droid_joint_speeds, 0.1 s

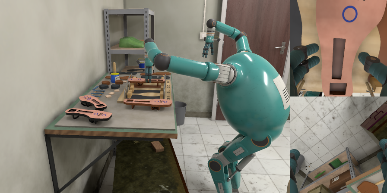R joints 148 95 -80 116 126 -109 -31, 372 -279 192, 0 0 -100, 0 100 0, 126, tips 0 -75 146, 12 74 147, -12 74 147. L joints 117 74 -69 90 -79 100 -11, 556 264 79, 3 -1 -100, 56 -83 2, 64, tips 0 42 145, 12 -40 147, -12 -40 146. Torso joints 372. Base. Camera -352 1449 466, 59 -74 -33, -79 -62 -1

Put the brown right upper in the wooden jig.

[0.00, -0.01, 0.00, 0.00, 0.00, 0.00, 0.00, 0.00, 0.000, 0.000, 0.000, 0.000, 0.000, 0.000, 0.000, 0.000, 0.000, 0.15, 0.10, 0.06, -0.04, 0.08, 0.19, 0.37, 0.42, 0.000, 0.000, 0.000, 0.000, 0.000, 0.000, 0.000, 0.000, 0.000, 0.000, 0.000, 0.000, 0.00]
